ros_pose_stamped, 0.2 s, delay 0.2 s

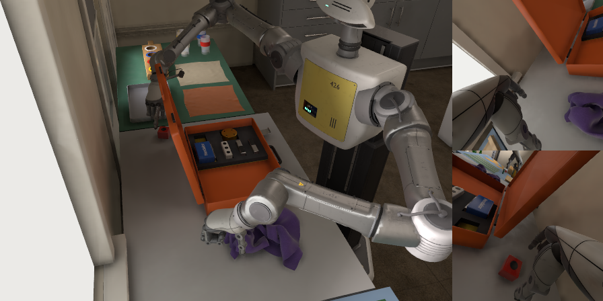R 482 -513 76, 6 7 -100, 70 71 9, 59, tips 10 -1 134, 16 102 135, 7 47 80, -11 43 71. L 641 180 133, -1 0 -100, -58 82 1, 63, tips 10 3 134, 17 -105 136, 7 -47 80, -11 -43 71. Base. Camera 994 706 938, -44 -65 -62, -83 56 0
right_pose: {position: {x: 0.4816, y: -0.5126, z: 0.0762}, orientation: {x: 0.381, y: 0.923, z: 0.044, w: 0.015}}
right_gripper: {position: 0.0594}
right_thumb: {thumb_x: 0.0101, thumb_y: -0.0010, thumb_z: 0.1339}
right_index: {index_x: 0.0165, index_y: 0.1021, index_z: 0.1354}
right_middle: {middle_x: 0.0067, middle_y: 0.0472, middle_z: 0.0804}
right_ring: {ring_x: -0.0107, ring_y: 0.0434, ring_z: 0.0712}
left_pose: {position: {x: 0.6409, y: 0.1798, z: 0.1332}, orientation: {x: 0.304, y: -0.953, z: -0.002, w: 0.002}}
left_gripper: {position: 0.0634}
left_thumb: {thumb_x: 0.0098, thumb_y: 0.0033, thumb_z: 0.1337}
left_index: {index_x: 0.0166, index_y: -0.1051, index_z: 0.1356}
left_middle: {middle_x: 0.0070, middle_y: -0.0473, middle_z: 0.0800}
left_ring: {ring_x: -0.0107, ring_y: -0.0431, ring_z: 0.0708}
base: {forward: 0.0000, left: 0.0000, turn_left: 0.000}

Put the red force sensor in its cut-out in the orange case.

right_pose: {position: {x: 0.4755, y: -0.4983, z: 0.0387}, orientation: {x: 0.381, y: 0.923, z: 0.044, w: 0.016}}
right_gripper: {position: 0.0430}
right_thumb: {thumb_x: 0.0112, thumb_y: 0.0143, thumb_z: 0.1339}
right_index: {index_x: 0.0165, index_y: 0.0870, index_z: 0.1355}
right_middle: {middle_x: 0.0067, middle_y: 0.0472, middle_z: 0.0794}
right_ring: {ring_x: -0.0108, ring_y: 0.0434, ring_z: 0.0702}
left_pose: {position: {x: 0.6411, y: 0.1798, z: 0.1331}, orientation: {x: 0.304, y: -0.953, z: -0.002, w: 0.002}}
left_gripper: {position: 0.0630}
left_thumb: {thumb_x: 0.0100, thumb_y: 0.0032, thumb_z: 0.1337}
left_middle: {middle_x: 0.0070, middle_y: -0.0473, middle_z: 0.0801}
left_ring: {ring_x: -0.0107, ring_y: -0.0431, ring_z: 0.0709}
